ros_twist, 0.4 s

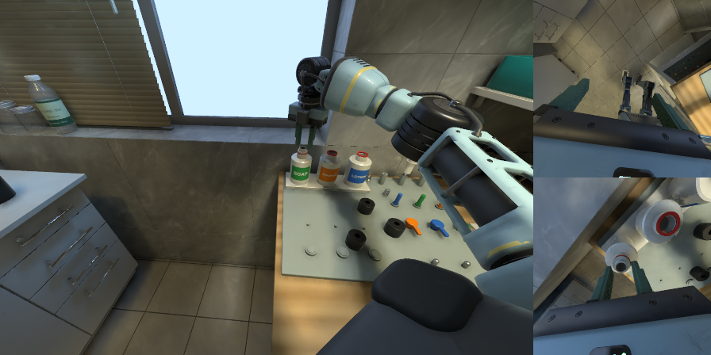R 621 -462 177, 0 0 -100, -93 -37 0, 33. L 363 236 351, 0 0 -100, 0 -100 0, 110. Base. Head -33 36. Camera 209 -48 456, 68 -44 -59, -54 -84 0

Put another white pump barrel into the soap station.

right_twist: {linear: {x: -0.074, y: -0.104, z: 0.055}, angular: {x: -0.05, y: -0.01, z: 0.00}}
right_gripper: {position: 0.036}
left_twist: {linear: {x: 0.000, y: 0.000, z: 0.000}, angular: {x: 0.00, y: 0.00, z: 0.00}}
left_gripper: {position: 0.110}
cmd_vel: {linear: {x: 0.000, y: 0.000}, angular: {z: 0.000}}
head: {pan: 0.00, tilt: 0.00}
